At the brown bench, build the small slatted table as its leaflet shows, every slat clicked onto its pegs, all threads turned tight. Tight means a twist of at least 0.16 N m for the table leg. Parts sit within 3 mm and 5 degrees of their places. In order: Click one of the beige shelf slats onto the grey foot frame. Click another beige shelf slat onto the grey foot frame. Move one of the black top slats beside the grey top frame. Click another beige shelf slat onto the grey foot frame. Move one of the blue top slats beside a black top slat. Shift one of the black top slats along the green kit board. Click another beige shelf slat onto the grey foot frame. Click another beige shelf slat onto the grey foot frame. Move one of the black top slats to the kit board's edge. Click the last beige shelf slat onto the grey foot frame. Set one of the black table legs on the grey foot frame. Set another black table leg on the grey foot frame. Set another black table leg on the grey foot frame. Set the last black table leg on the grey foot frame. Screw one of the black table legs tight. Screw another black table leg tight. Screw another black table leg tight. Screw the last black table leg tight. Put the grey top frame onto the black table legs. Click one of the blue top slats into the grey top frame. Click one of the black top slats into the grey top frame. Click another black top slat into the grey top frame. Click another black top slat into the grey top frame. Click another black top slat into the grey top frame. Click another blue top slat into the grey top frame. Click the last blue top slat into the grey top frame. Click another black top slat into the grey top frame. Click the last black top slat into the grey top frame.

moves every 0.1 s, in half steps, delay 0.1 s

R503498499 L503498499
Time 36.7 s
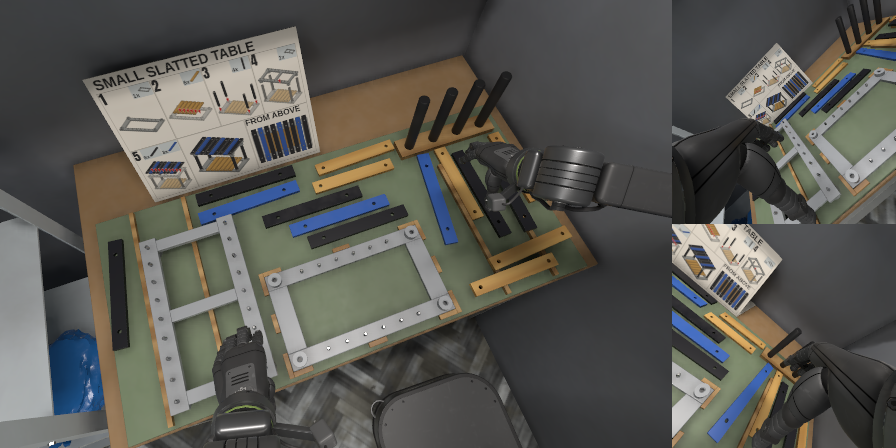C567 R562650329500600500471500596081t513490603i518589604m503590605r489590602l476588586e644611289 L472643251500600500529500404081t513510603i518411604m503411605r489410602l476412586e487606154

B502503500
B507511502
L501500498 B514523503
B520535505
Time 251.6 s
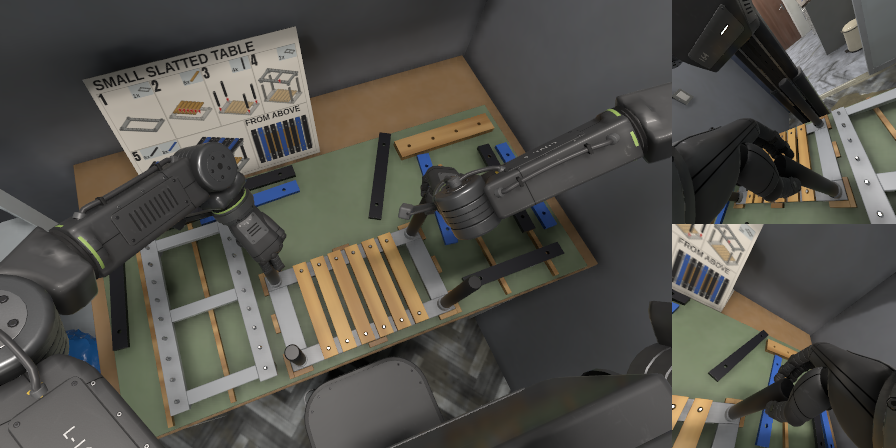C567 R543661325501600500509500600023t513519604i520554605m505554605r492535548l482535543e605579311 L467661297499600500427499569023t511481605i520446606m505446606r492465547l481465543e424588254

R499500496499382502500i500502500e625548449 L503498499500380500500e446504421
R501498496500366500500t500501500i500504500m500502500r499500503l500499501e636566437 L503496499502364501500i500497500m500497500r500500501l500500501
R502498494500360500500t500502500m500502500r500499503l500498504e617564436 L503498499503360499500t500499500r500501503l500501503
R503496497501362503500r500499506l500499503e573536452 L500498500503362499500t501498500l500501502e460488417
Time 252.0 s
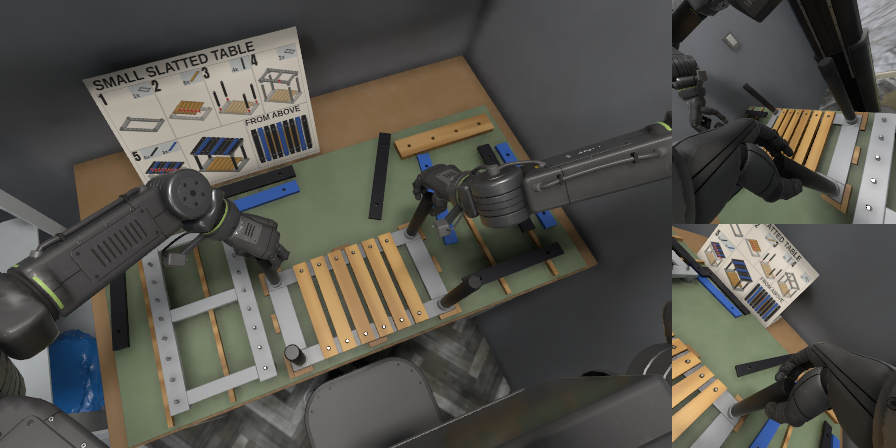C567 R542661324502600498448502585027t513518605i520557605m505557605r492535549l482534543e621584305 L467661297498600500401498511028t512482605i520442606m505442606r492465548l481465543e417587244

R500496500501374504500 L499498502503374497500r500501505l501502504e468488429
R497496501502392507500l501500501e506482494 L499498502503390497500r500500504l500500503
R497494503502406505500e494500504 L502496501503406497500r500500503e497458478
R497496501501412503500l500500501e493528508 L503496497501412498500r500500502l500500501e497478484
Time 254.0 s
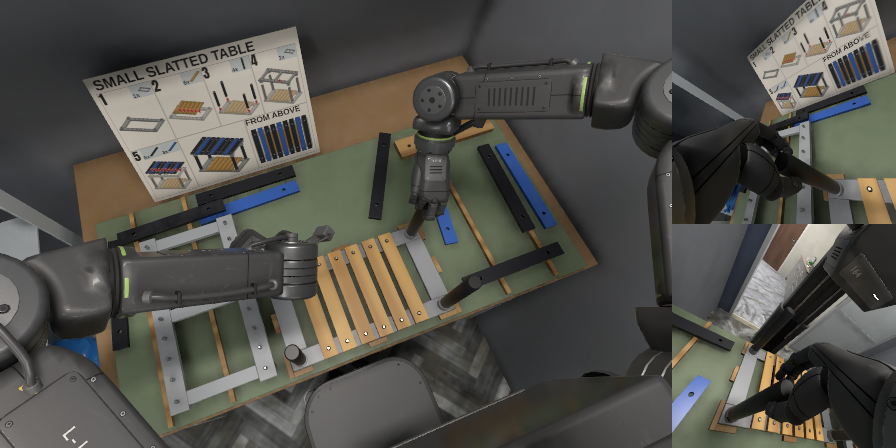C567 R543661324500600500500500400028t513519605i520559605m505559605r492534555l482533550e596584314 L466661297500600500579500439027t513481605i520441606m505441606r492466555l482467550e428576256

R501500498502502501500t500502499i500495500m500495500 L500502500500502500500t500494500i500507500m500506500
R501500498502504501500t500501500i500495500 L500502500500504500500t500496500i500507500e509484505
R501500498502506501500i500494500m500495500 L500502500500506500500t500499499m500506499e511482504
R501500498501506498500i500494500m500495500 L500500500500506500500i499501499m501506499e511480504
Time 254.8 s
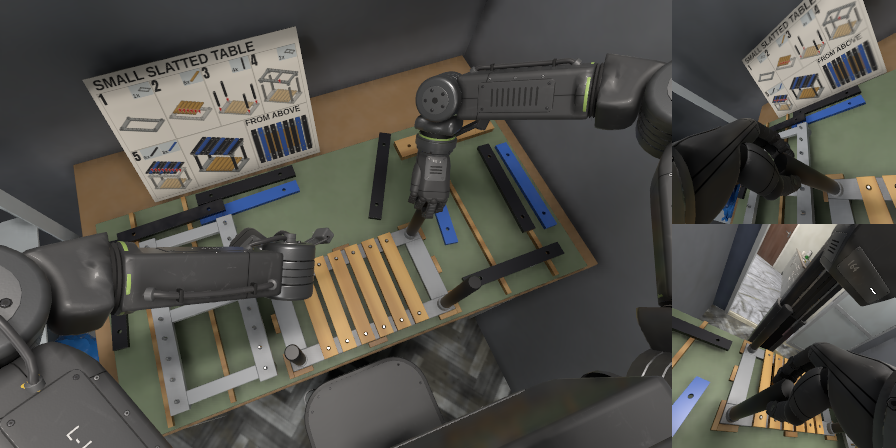C567 R543661324500600501493501400019t512520605i520551606m505553605r492534555l482533550e597584314 L466661298500600500575500433018t513478605i520447606m505448605r492466554l482467549e430572256

R498500499502622501500t503522494i498490496r500500497e607532469 L503500499499622497500t502480494i498510497m500507497l501500498e401552392
R499498497501636503500i498488496m499489496l500500498e622538457 L503500499501636498500t503478493i498511497m499508497r500500498e394576370
R500498500499642502500t503521493r500500498 L503500497503642499500t504476492i497512496m499509496r500500498l500500498e415576376
R500498500499640504500r500500498l500500498e595506449 L503500497503640499500t504477492r500500498l500500498e443556400
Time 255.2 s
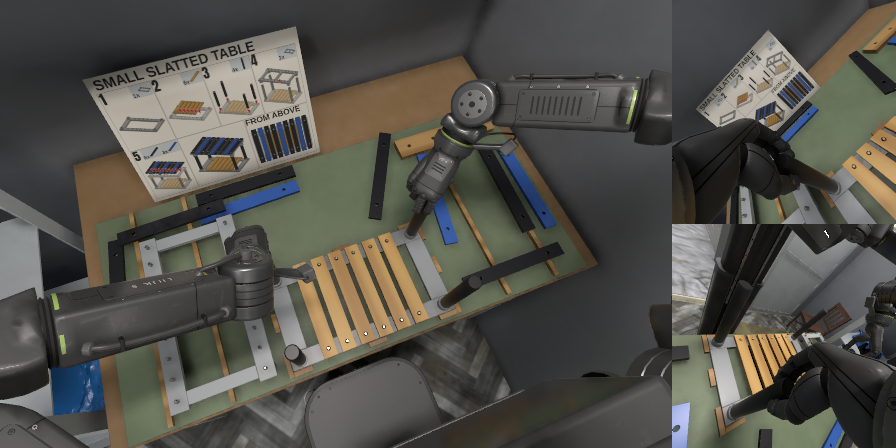C567 R542661324501600501433502426018t512521605i520551605m505552605r492534552l482533547e611587310 L467661298500600498518498402017t511477605i521447606m505447605r492466552l483467546e418577242

R500498500499622504500e574502454 L503500497503622499500m500510496r500500498e471524440
R500498500501600503500m500490495r500500498l500501498e555504465 L503500497503602497500i498514495r500500498l500499498
R502498501501584503500 L503500497501586496500e511456510
R502498501501580503500r500501498l500501498 L503500499501578498500e512476519
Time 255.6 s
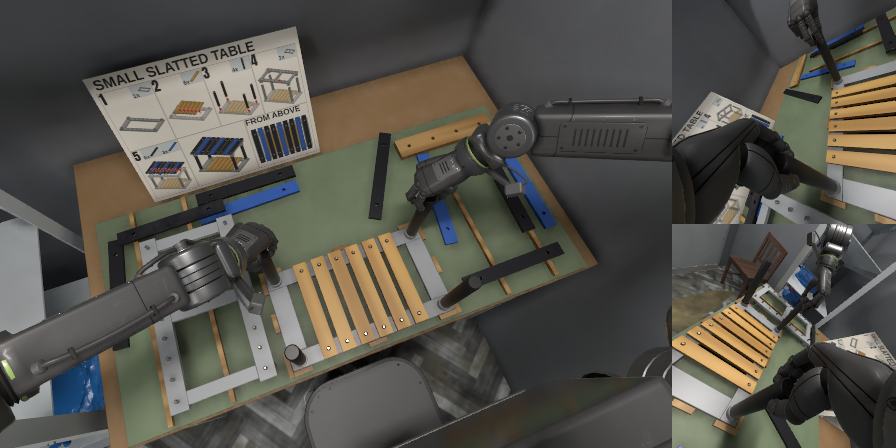C567 R542661325501600501401501484017t512522604i520552606m505552605r492534550l482534545e625588303 L467661298499600499451499413017t511476604i520446606m504447605r492466549l482466544e411582230

R503498499499582502500e521498484 L502500501500578500500r499499499l500499499e498526506
R501498496499584502500e521524484 L503498499501582498500
R501500498500590500500r499501499e522552487 L503498497501592498500
R502500501500606500500 L504498495499608496500
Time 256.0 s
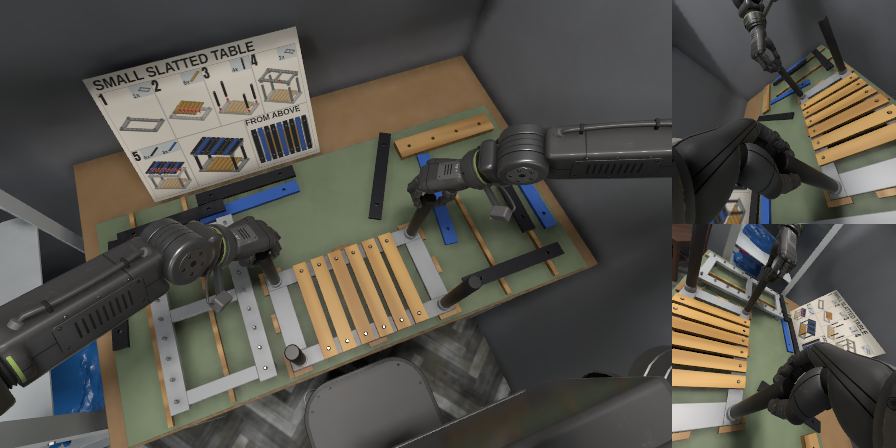C567 R542661324501600500405501530017t511522604i521552606m505553605r492535548l482535543e630587299 L467661298498600499418498443017t513477605i520447606m504448605r491466548l482465543e411583231

R504498501502624501500 L504498495499624497500t501478492m500509496r500499499
R504498501504638501500e455530535 L503498492499636497500e535538581
R502498501504642501500e425514554 L503498492499640497500e551518593
R501498498504634501500 L502498494499632497500
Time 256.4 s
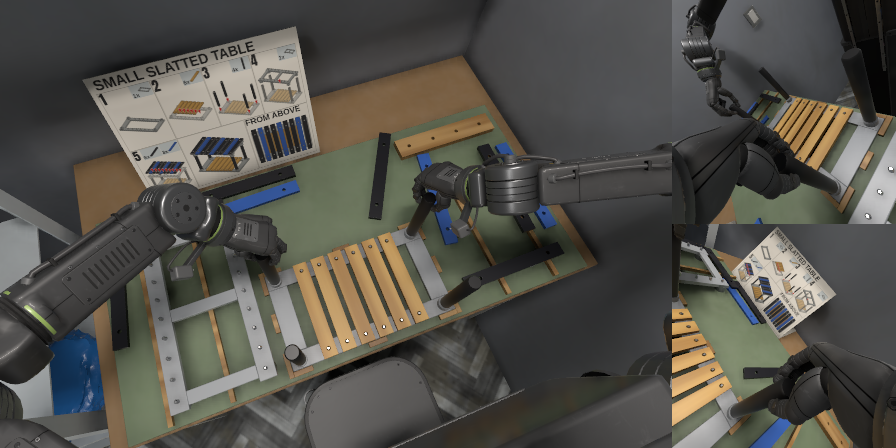C567 R542661325501600499445501584017t512523604i521552606m505553605r491535548l482535543e629595300 L467661298499600500400499509017t512476604i520447606m504447605r491465547l482465543e413592238

R499500497502624501500e366432571 L502498494499624497500e566476594
R503498499503596499500e360382558 L500498494499594497500e557464576
R506496500504560495500t506520493i497488495m500488495r500501499 L499498496500556500500
R508496501502528494500
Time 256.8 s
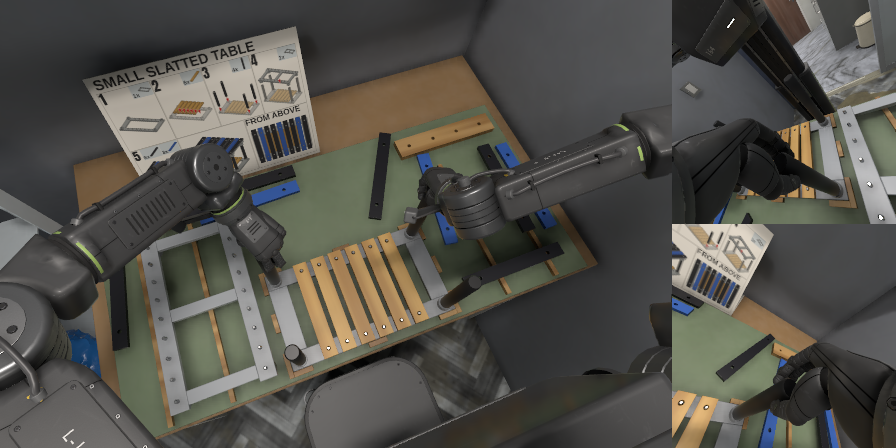C567 R542662325498600500507500600017t509522604i520551605m505553605r491535547l482535543e612589310 L467661298500600499427501568017t512478605i520447606m505448605r491465547l482465543e423590253

hold
hold
hold
Rt502522493m500491496 L499498496500500500500
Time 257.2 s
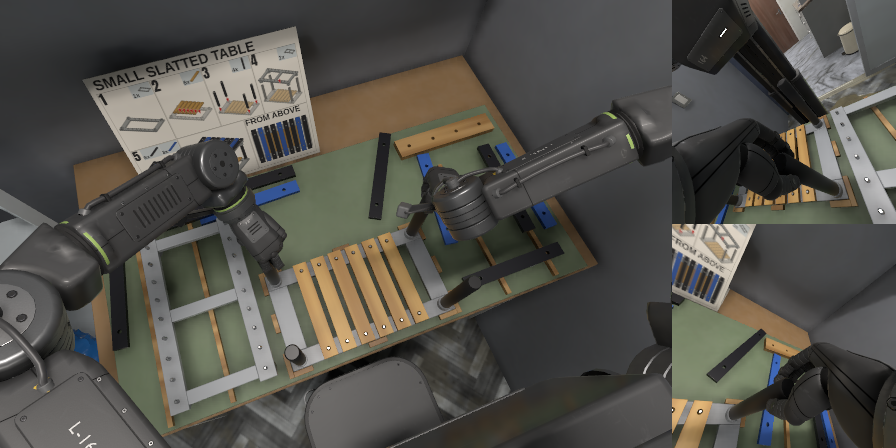C567 R543661325500600500514500599018t514521604i519552605m505551605r491536547l482535543e605581312 L467661298500600500430500572017t511477604i520447606m504448605r491465547l482465543e425588255

Rt501521494i499488496m500492497 Lt504478493i498512496r500499500
R499496496501498498500t500510498i499494499m500496499e491490501 L500496494500498500500t502489497i499506498m500504498
R499494496501496498500t500500499i499500500m499500500e489482500 L501496492502496501500t500501500i500499500m500500501r500501500
R499494496500492500500t500499500i499501500m500501500e494482498 L499496491502492501500m500499500r500501500
R500494494500490500500t500499499i500502499m500501499 L498496493502490501500t500501500i500498500m500498500
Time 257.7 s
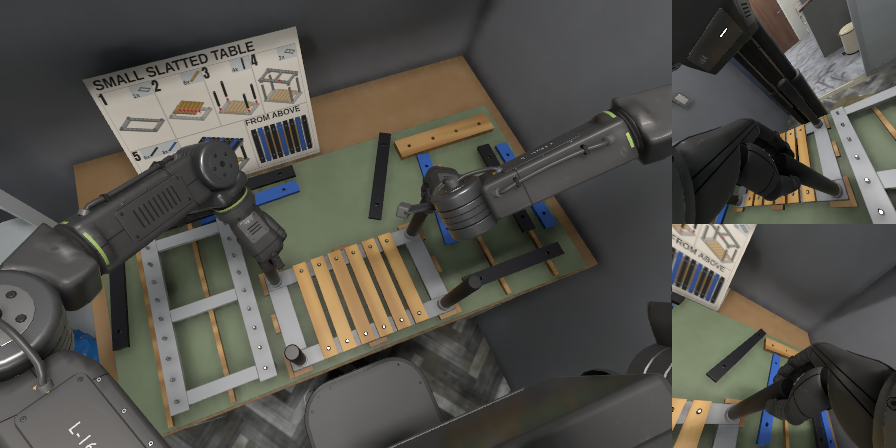C567 R543661325500600500513500599019t514520604i520552606m505552605r491536547l482535543e604580312 L467661297500600500430500571019t511479605i520447606m504448605r492464547l482465543e425588255

R499496496500464500500t500499500i500502499m500502499 L499496496500464500500t500501500i500497500m500498500
R498498495500424500500t500497500i500503500m500503500e571512475 L501498496500424500500t501502500i500496500m500497500
R498500495500388500500t500498500m500502500e614544454 L503498499500388500500t501502500m500497500
R499498496500368500500t501500500e633562438 L503498499500368500500i500498500e439502410
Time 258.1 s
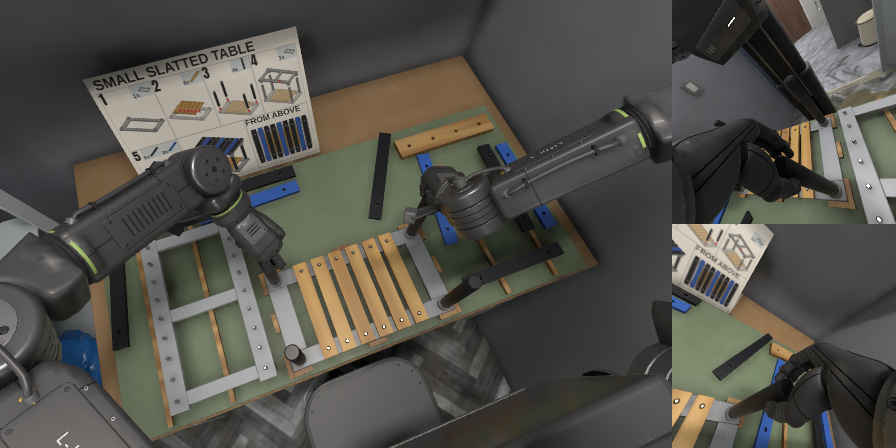C567 R542661325501600500495500600024t514518604i520555605m505555605r491536547l482535543e608579310 L467661297500600500418500558025t511482605i520444606m504445606r492465547l482465543e422588251

R502498494500362500500t500501500e621562435 L502496501500362500500t501499500i500498500m500498500r500500502l500502502
R503498497499360502500e585542448 L500498500501362498500t501498500r500501505l500502505e456492412
R501498498501370504500 L500498500503370499500m501499500r500501504l500501503e466486424
R499496502501386504500m500498499 L500498500503386499500l500500502
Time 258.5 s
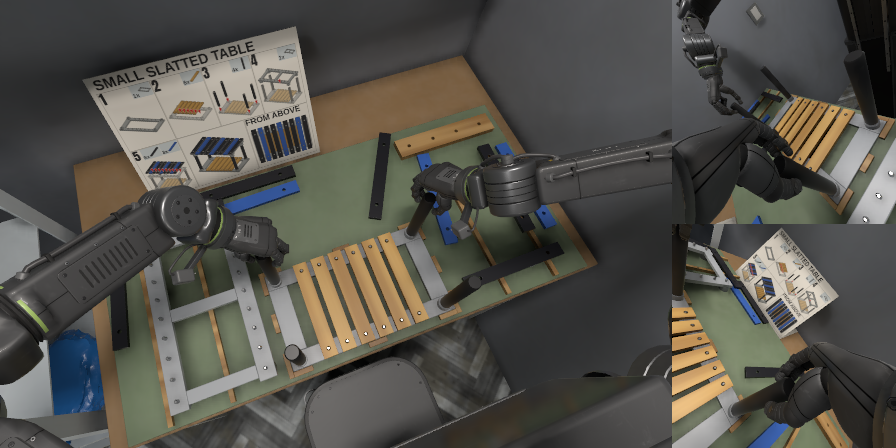C567 R542661324503600499428503569027t514518604i520557606m505558605r491536547l482535543e628588301 L467661297498600499401498486028t512482605i520441606m504442606r492466550l482467545e413586237

R497494501502402505500e495494502 L500496500503400497500t500499500r500500502l500500501e495460473
R497494503501410503500m500497499e493522508 L503496499501410496500e496476482
R500498500499408502500 L505498498501410496500r500500502l501500501e488524474
R501498496499404502500t499501500i500502499m500502500r500499503l500500501 L505498498501406498500r500500502l501500501e484564473
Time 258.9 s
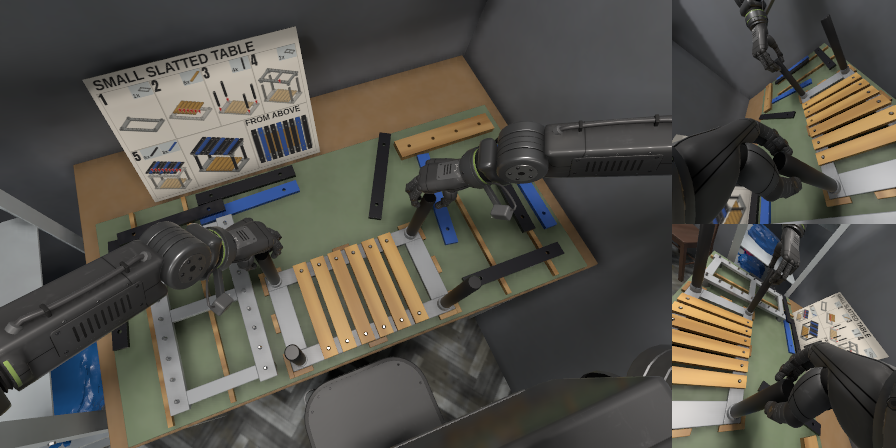C567 R542661324502600501401502515026t514518604i520557606m505556604r491536547l482535543e629587300 L466661297499600499427499431027t512480605i520441606m505442606r492466553l482467547e411581230

R500498494499396504500m500503501 L500498500502396501500l500500501
R498496493499382502500r500500503 L495496502504380501500l500500501
R498498493497370501500r500500502l500500501e418520549 L492496504504368501500r500500501l500500502e516542549
R499498496497360501500t500501500r500500503l501498503e400508553 L497496503504360499500e533520584
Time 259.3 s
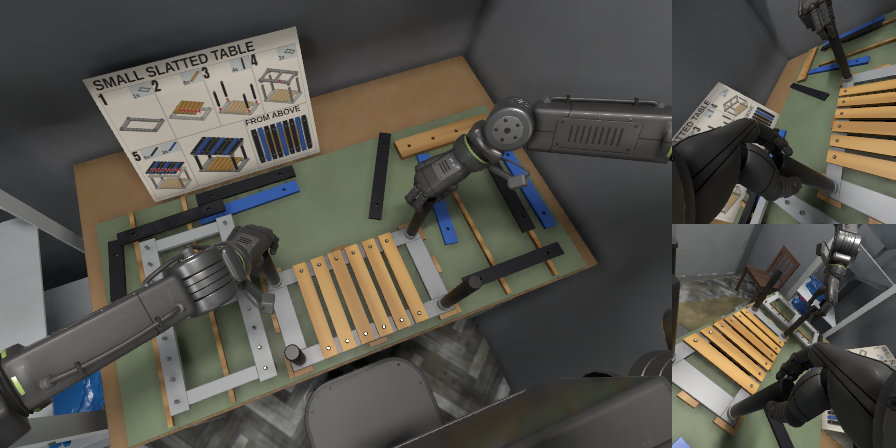C567 R542661324501600501409502459027t513519604i520559605m505558605r491535550l482535544e624593304 L467661297499600498476498403027t512480605i520441606m505441606r492466555l482467549e409591227

R499498496497360501500r500500502l500499503e387484555 L499498502504360501500i500501500e557474619
R499498496500360500500t499501500r500500502e373456545 L503498499502362501500e600396653
R501498496500378500500l500500501e374428535 L499498497501378504500e616366644
R503498499501420498500t499502500l500500501 L492494497502418507500e594390598
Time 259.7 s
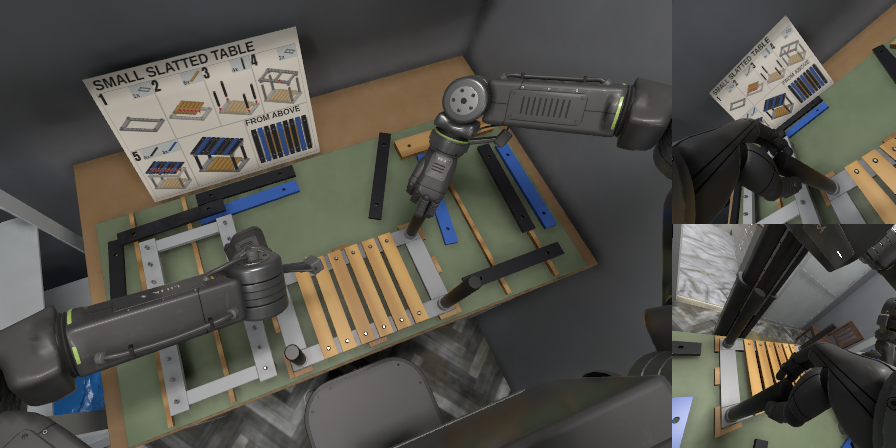C567 R542661324500600500465500406028t514518604i520559605m505558605r492535553l482533547e607591312 L467662297502600499551498414026t512480605i520442606m505441606r492466555l482467550e416589243

Rt499503500r500499501l501500501 Le555442548
R503496497t499503500l501500501
L498498495499496502500
Rr500499501l500500501
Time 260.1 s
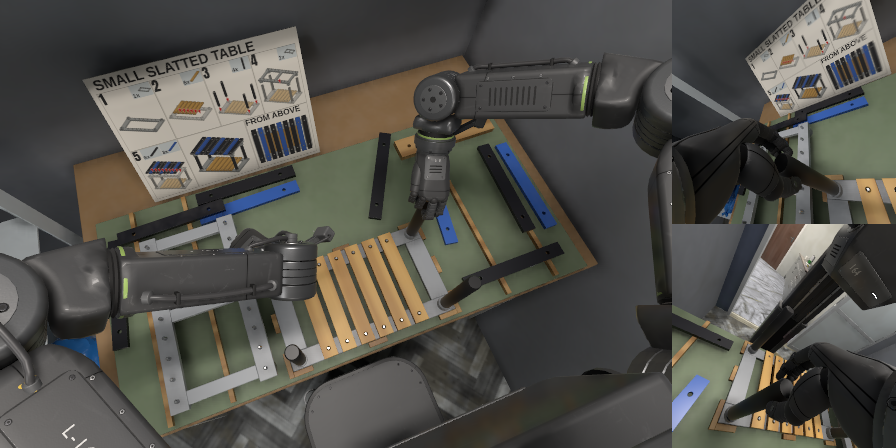C567 R542661324500600500499500400027t513519605i520559605m505558605r492534554l482533548e596584314 L467661298500600501578501438026t512480605i520442606m505441606r492466555l482467550e428575255

hold
Rm500498500r500500501l500500501 Lt500497500i500503500m500502500
R501500498t500502500i500497501m500495500r500500501 L501500498498502499500t500494500i500507500m500506500
R501500498500502500500t500501500 L500500500499504497500t500496500e504490499
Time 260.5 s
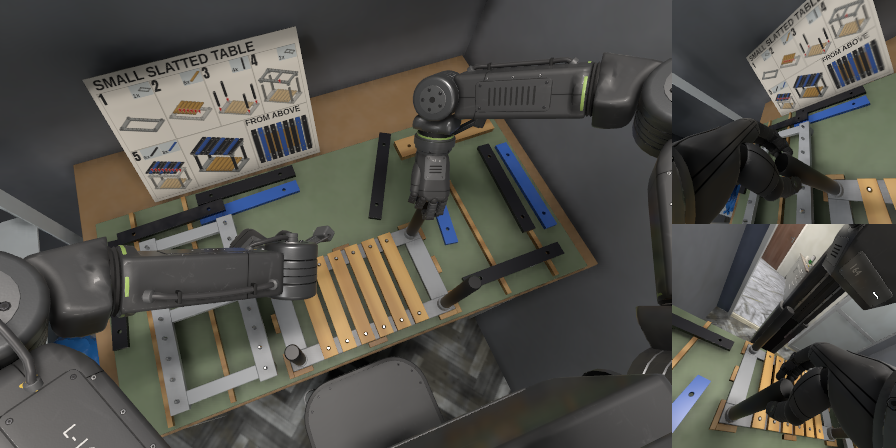C567 R542661324500600500499500400026t512519605i520559605m505558605r492534555l482533549e596584314 L466661298499600500579501438025t512480605i520442606m505442606r492466555l482467550e428575256

R501502498500504500500i500496500m500495500 L500502500499506497500t500500499i499503500m500506500e508482501
R501500498500506500500i500494500m500495500 Lt501496499i499504499m500502499e511478504
R501500498502506501500i500494500m500499500 L501500498500506500500t501486497i499507498m500504498r500500499l500500499
R501500498502508501500i500494500 L501500498500508500500t502478494i499511497m499507497r500500497l501500498
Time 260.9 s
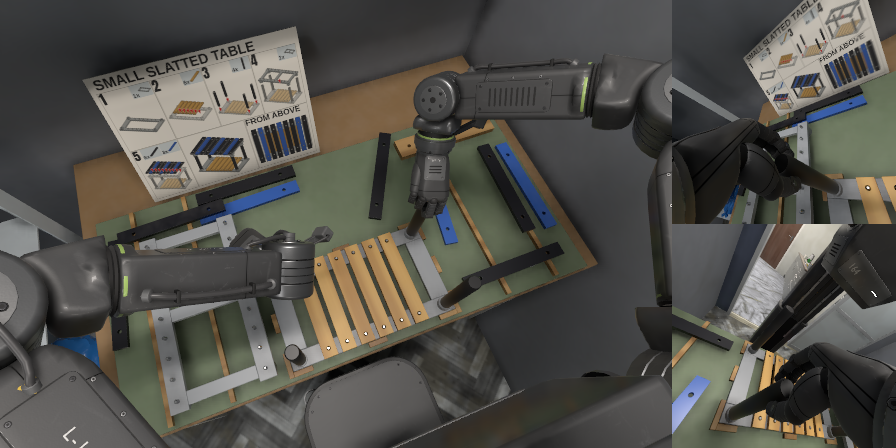C567 R542661324500600500497500400022t512519605i520554606m505552606r492534556l482533550e597584314 L466661298501600500577499436020t512480605i520446606m505447606r492466555l482467550e429573256

R501500498500540500500t501506499i500498499m500497499e524496494 L500500500500542500500t503475492i498513496m499509496
R499500497500582500500t502514497i499495498m500493497r500500498l500500499e561508484 L502500501500582500500t503477492l501500498e445516442
R498500499500618500500t502519495i499493497m500490496l500500498e600526470 L503500499500618500500i497513495r500500498l500500498e407546398
R498500499500636500500t503520494i498491497m500490496r500500497l501500498e619538458 L503500499501634498500r500500498l500500498e398572376
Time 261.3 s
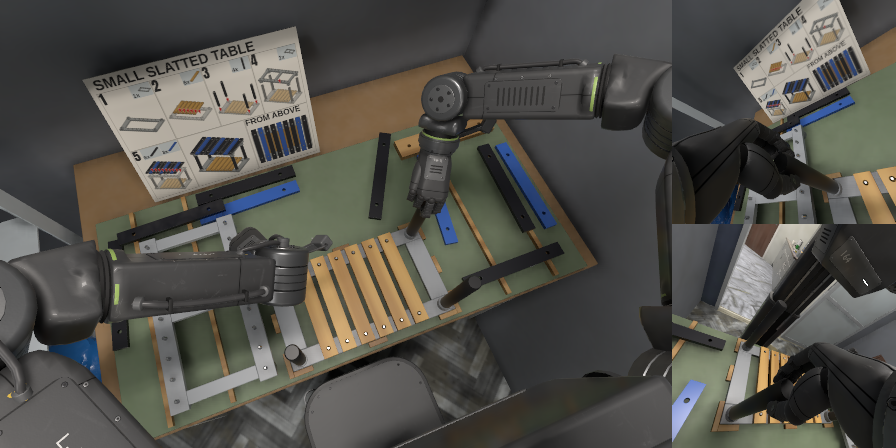C567 R542661324500600501479501402019t512520605i520552606m505552606r492534555l482533549e600584313 L467661298501600499563499423017t512477605i521447606m504448605r492466553l483467548e427572253

R500498500499642502500t503522493m500489495l501501498 L503500499503640499500r500500498l500500498e410576372
R502498501501642503500t503522493i498490496r500500498l501501498 L501500496503642499500e437558392
R502498501501626504500m499489495r500500498l500500498e578494454 L501500496505628498500r500500498l500499498e465530428
R503498499501608503500r500500498l500500498e561500460 L503498497503610497500
